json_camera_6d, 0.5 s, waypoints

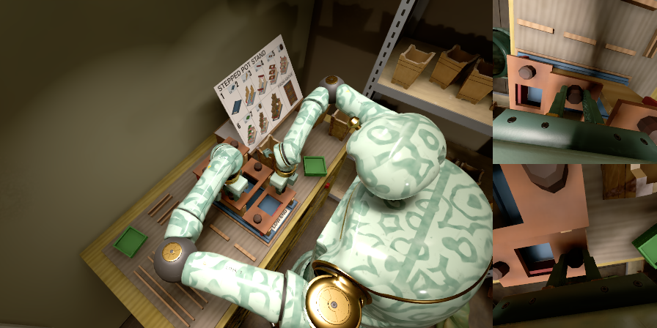R 130 88 958, 3 57 82, 58 -68 45, 29. L -49 105 891, 3 57 82, -80 -48 36, 29. Base. Camera 1739, -3 -57 -82
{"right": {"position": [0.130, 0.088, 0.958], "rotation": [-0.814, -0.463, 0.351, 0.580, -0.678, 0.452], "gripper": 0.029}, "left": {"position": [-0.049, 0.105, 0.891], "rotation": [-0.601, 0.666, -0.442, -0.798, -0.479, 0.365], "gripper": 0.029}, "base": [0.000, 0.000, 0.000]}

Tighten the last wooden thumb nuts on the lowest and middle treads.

{"right": {"position": [0.130, 0.088, 0.957], "rotation": [0.112, -0.818, 0.565, 0.993, 0.074, -0.090], "gripper": 0.020}, "left": {"position": [-0.048, 0.105, 0.891], "rotation": [-0.985, -0.121, 0.122, 0.169, -0.810, 0.561], "gripper": 0.020}, "base": [0.000, 0.000, 0.000]}
